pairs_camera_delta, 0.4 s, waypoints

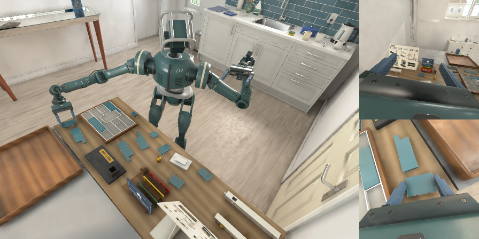R -715 16 1181, 28 95 14, -85 31 -43, 72. L 276 -198 923, -52 61 -59, -85 -30 44, 110. Base. Camera 936, 9 -71 -70

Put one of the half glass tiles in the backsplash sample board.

R: position x=+16 y=-24 z=-6 rotation rx=-1.2 ry=+7.9 rz=+7.8 grip=-9 | L: position x=+0 y=+0 z=+0 | base forward=+0 left=+0 turn_left=+0.0
